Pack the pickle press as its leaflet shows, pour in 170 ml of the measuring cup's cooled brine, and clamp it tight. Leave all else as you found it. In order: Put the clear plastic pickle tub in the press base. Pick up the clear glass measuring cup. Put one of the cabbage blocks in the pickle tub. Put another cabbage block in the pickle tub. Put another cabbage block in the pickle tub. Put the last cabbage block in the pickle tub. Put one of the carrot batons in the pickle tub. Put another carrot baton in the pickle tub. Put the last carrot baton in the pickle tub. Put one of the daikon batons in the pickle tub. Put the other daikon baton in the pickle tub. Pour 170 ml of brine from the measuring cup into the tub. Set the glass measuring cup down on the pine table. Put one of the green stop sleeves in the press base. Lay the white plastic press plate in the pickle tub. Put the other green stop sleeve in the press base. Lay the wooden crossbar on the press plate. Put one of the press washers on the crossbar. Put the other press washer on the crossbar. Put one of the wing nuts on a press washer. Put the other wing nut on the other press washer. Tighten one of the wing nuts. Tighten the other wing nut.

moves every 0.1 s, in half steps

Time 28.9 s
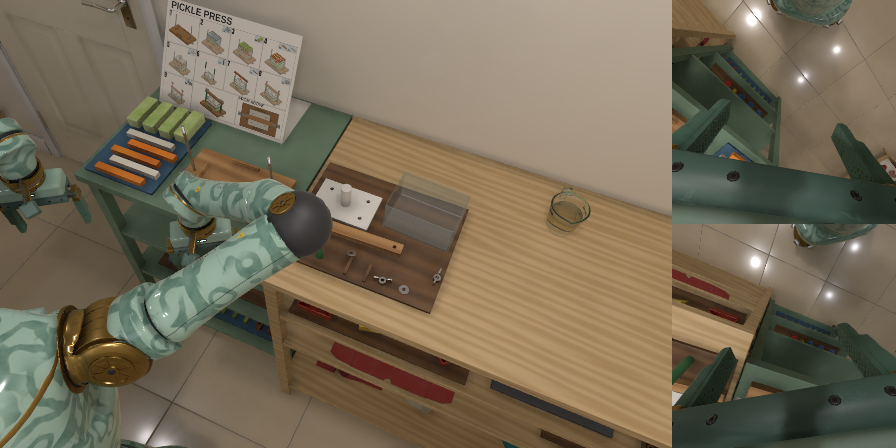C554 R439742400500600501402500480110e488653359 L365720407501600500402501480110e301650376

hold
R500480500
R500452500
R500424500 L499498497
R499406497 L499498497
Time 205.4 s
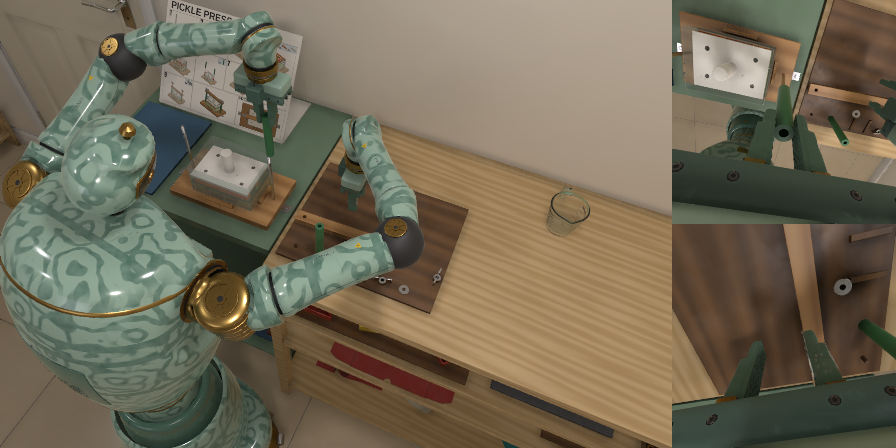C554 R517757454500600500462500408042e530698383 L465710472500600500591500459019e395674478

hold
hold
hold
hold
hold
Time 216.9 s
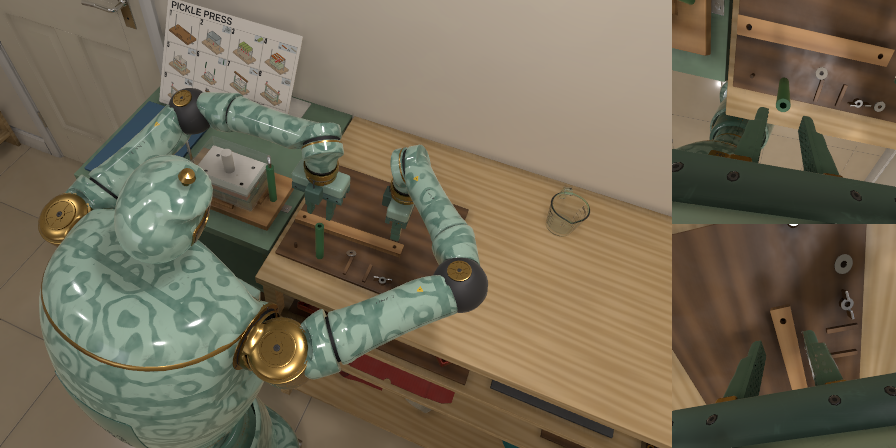C554 R541757433500600500462500407042e554698362 L495738429500600500591500459034e429690457

hold
hold
hold
hold
hold
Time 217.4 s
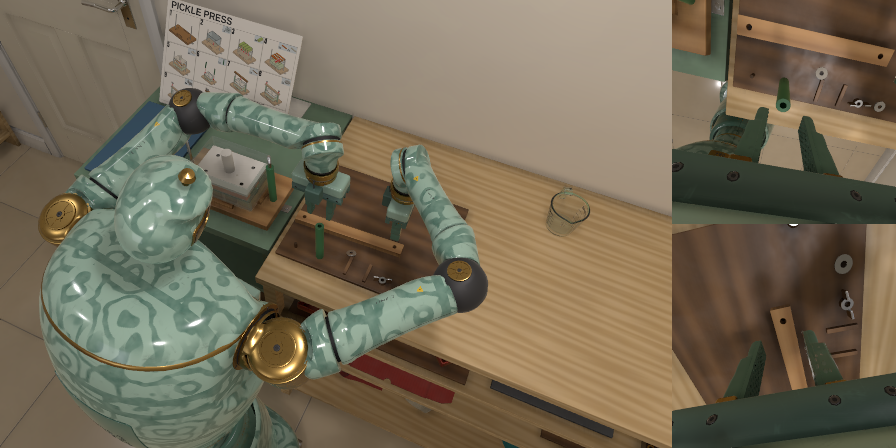C554 R541757433500600500462500407042e554698362 L495738429500600500591500459034e429690457

hold
hold
hold
hold
hold
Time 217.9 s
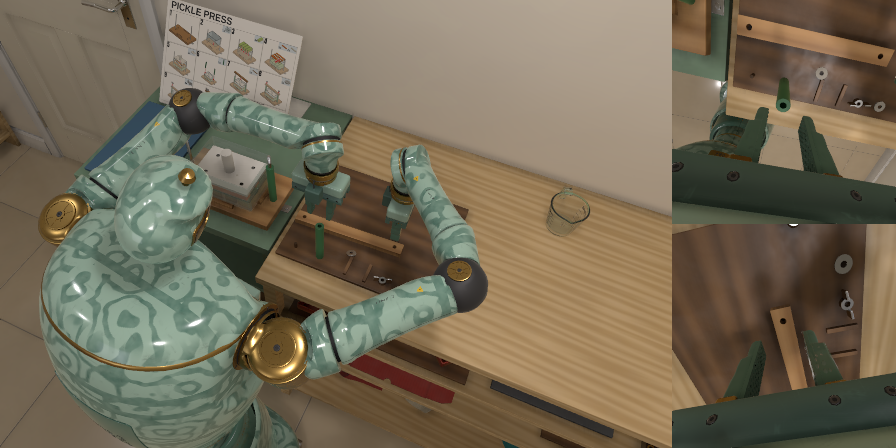C554 R541757433500600500462500407042e554698362 L495738429500600500591500459034e429690457

hold
hold
hold
hold
hold
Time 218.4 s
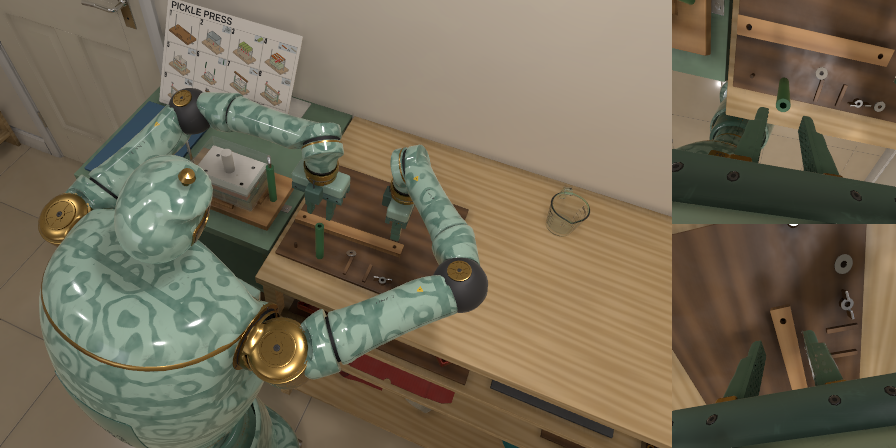C554 R541757433500600500462500407042e554698362 L495738429500600500591500459034e429690457

hold
hold
hold
hold
hold
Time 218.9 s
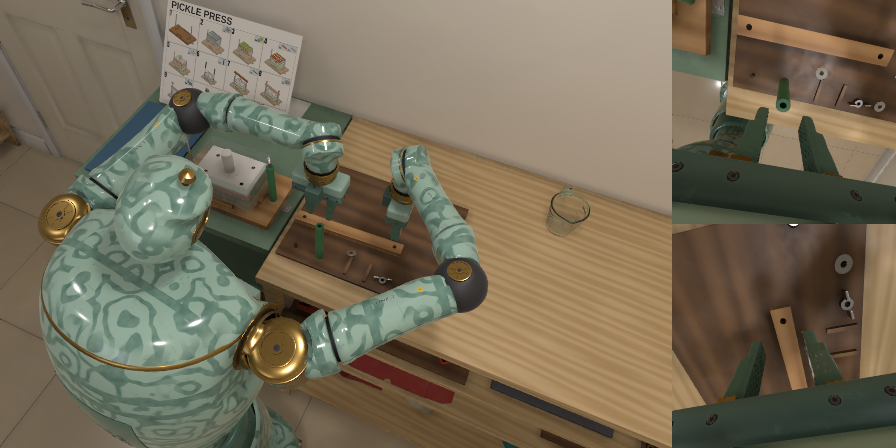C554 R541757433500600500462500407042e554698362 L495738429500600500591500459034e429690457

hold
hold
hold
hold
hold
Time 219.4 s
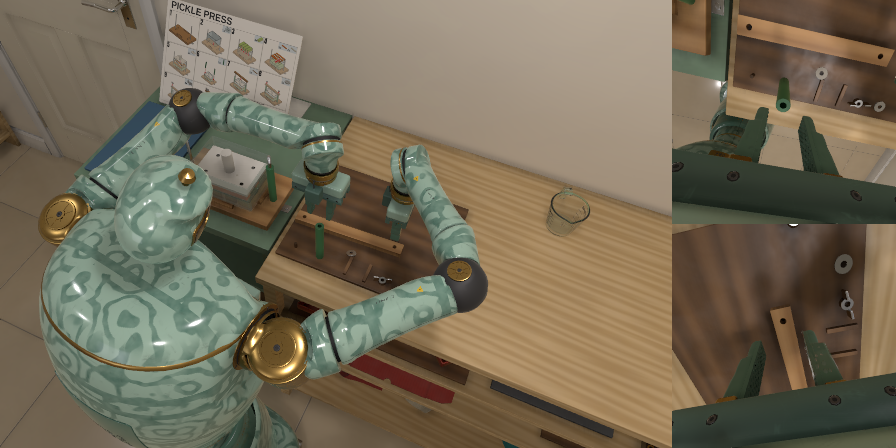C554 R541757433500600500462500407042e554698362 L495738429500600500591500459034e429690457

hold
hold
hold
hold
hold
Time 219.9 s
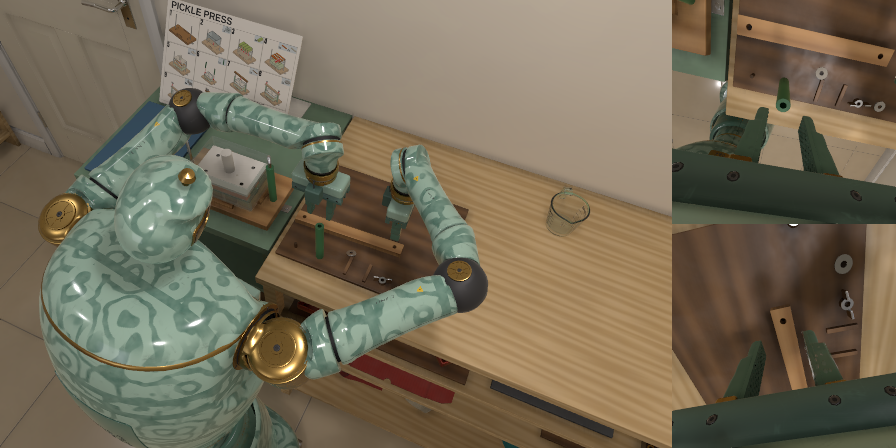C554 R541757433500600500462500407042e554698362 L495738429500600500591500459034e429690457

hold
hold
hold
hold
hold
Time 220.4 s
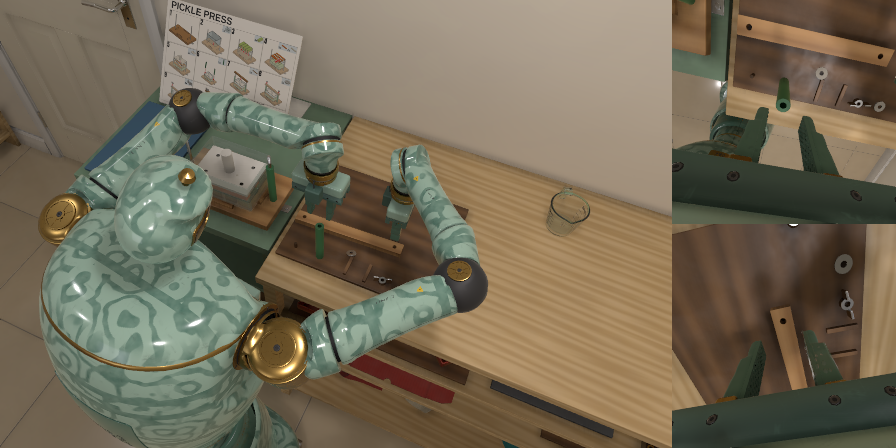C554 R541757433500600500462500407042e554698362 L495738429500600500591500459034e429690457

hold
hold
hold
L498528499
L497556496
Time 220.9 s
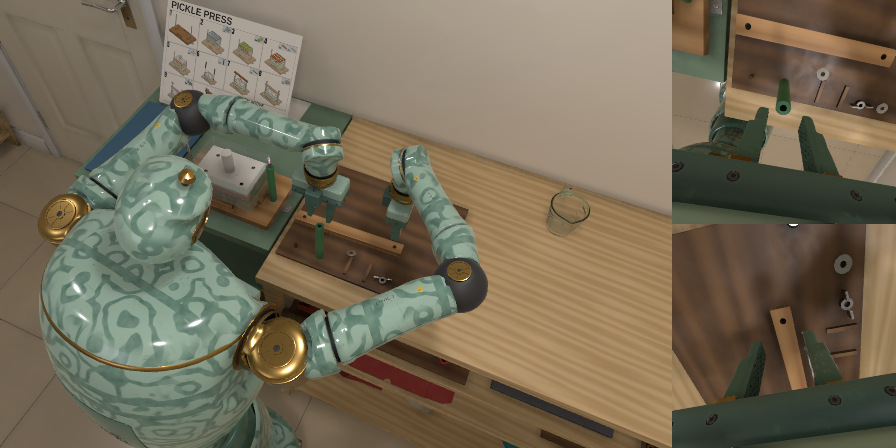C554 R541757433500600500462500407042e554698362 L495742429500600500591501459034e429692458

L497564496
L498556499
L498544499
L498528499
L498514499
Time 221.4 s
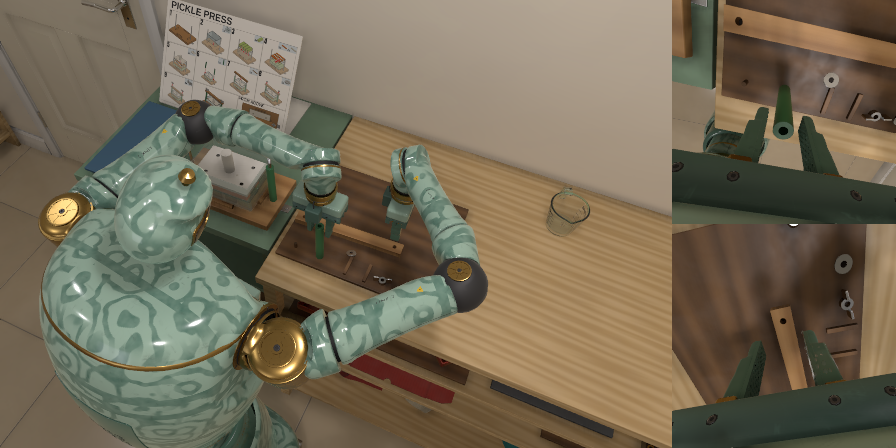C554 R541757433500600500462500407042e554698362 L495754429500600500591500459034e430700460

hold
hold
hold
hold
hold
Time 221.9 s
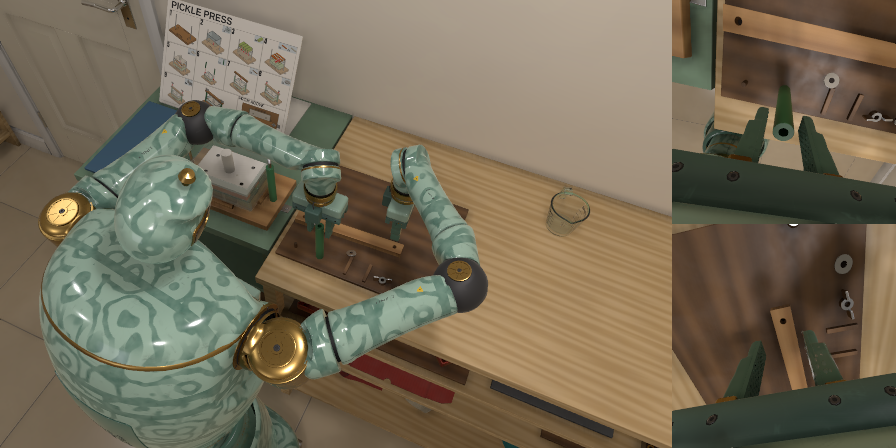C554 R541757433500600500462500407042e554698362 L495754429500600500591500459034e430701460

hold
hold
hold
hold
hold
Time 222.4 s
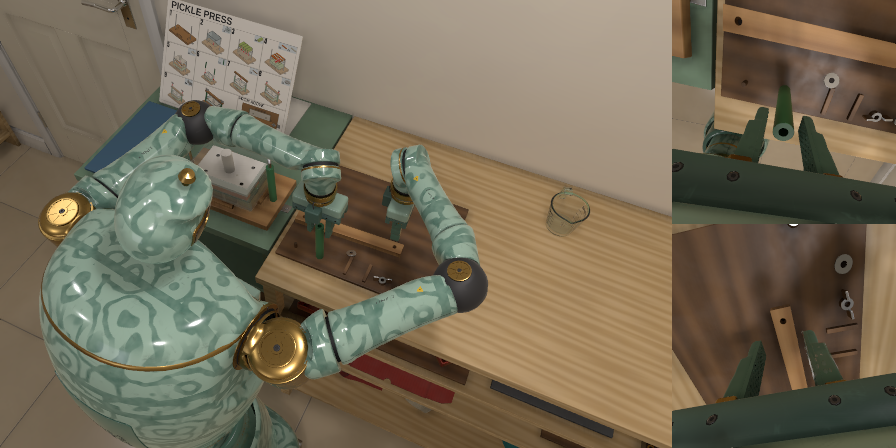C554 R541757433500600500462500407042e554698362 L495754429500600500591500459034e430701460

hold
hold
L500500500500500500466
hold
hold
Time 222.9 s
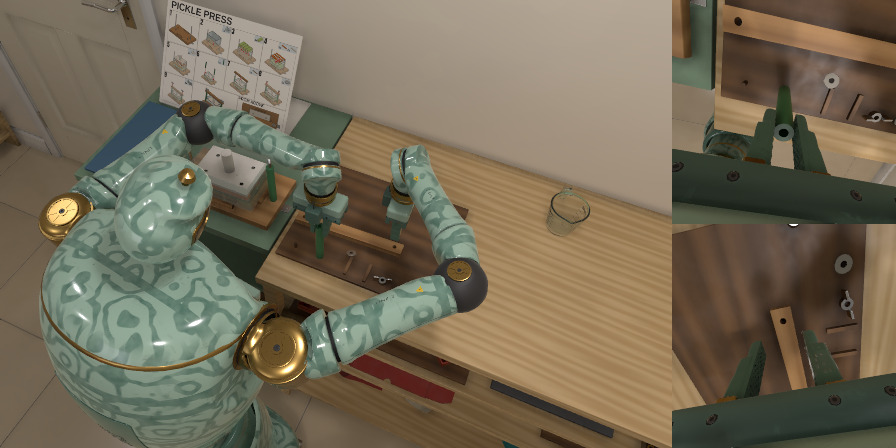C554 R541757433500600500462500407042e554698362 L495754429500600500591500459019e430701460

hold
L498498499
R483498507 L498476499
R464498517 L498448499
R458498518 L482430513500502500500
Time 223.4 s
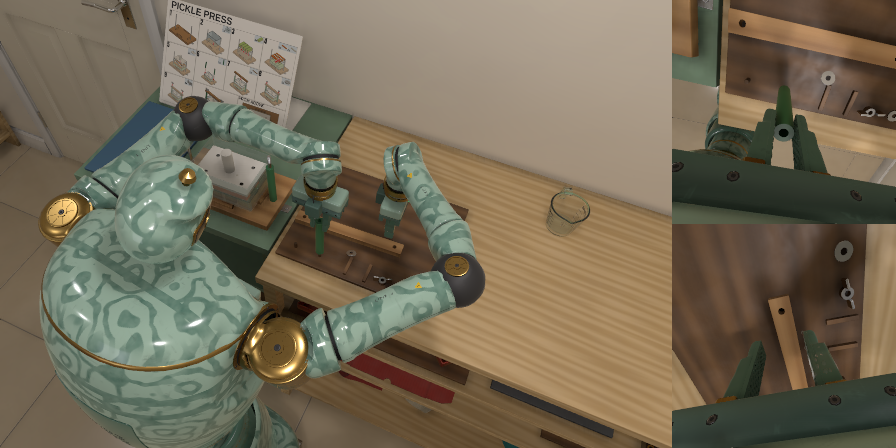C554 R537757435500600500462500407042e553698364 L495749429500600500591500459019e429697459

R464498517 L460428531
R476498510 L439438549500502500500
L427446558500504500500
L420448564499506502500
L421450562
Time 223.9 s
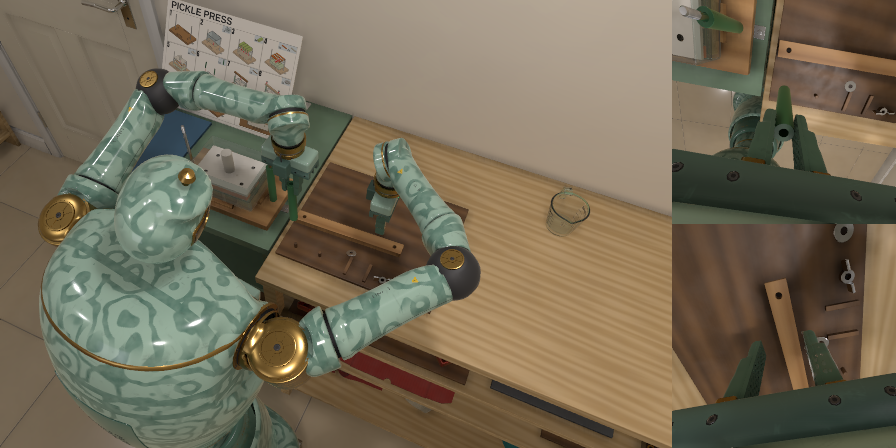C554 R532757437500600500462500407042e552698368 L477731443500600500590500456019e412687468

L420452564499504502500
L419450565
L419450565500504500500
L421452562499506502500e417480507
L420452564e422480501
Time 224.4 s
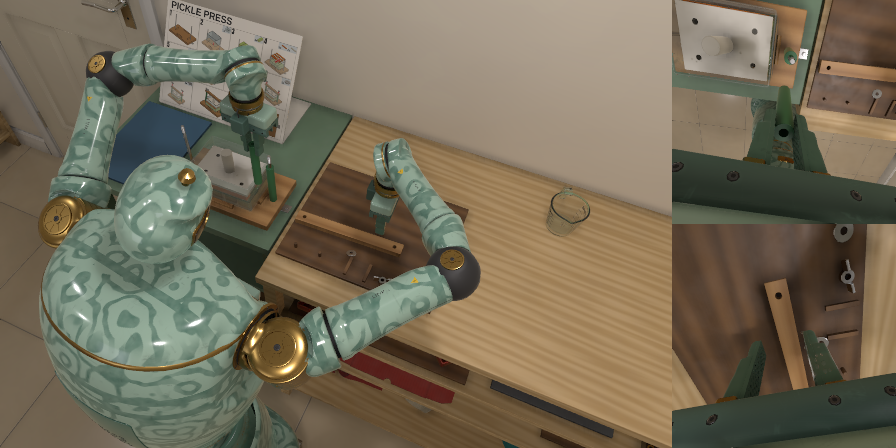C554 R532757437500600500462500407042e552698368 L456719460500600499588499452019e388680472

L422452565502504501500
L422450565502504501500
L423452563501504503500
L436460552
L454470539500502500500
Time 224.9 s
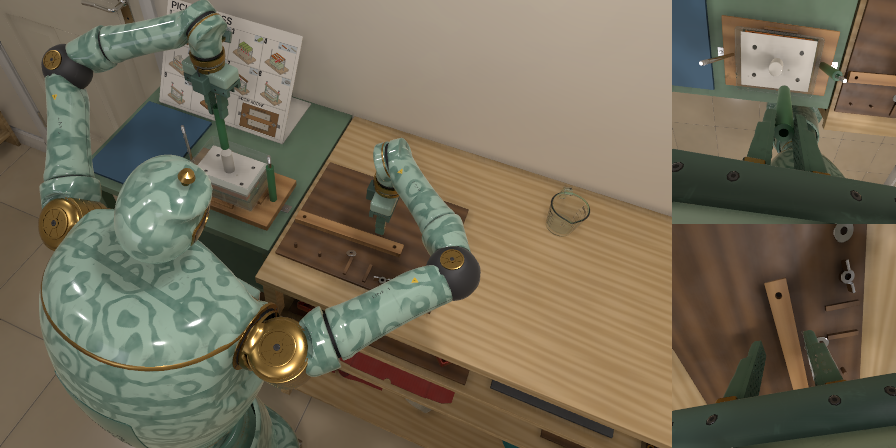C554 R532757437500600500462500407042e552698368 L438708475500600500586500449019e370675469

L475484521
hold
hold
hold
hold
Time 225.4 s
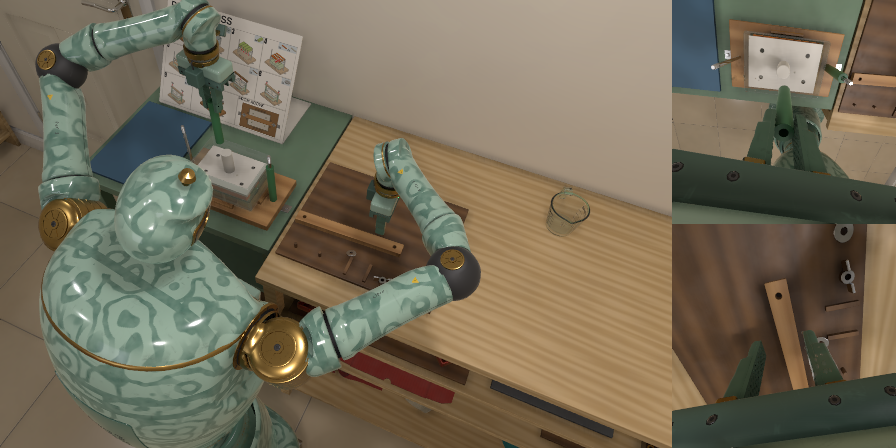C554 R532757437500600500462500407042e552698368 L435706477500600500586500449019e367674469

L498498499
hold
R501498498
hold
hold
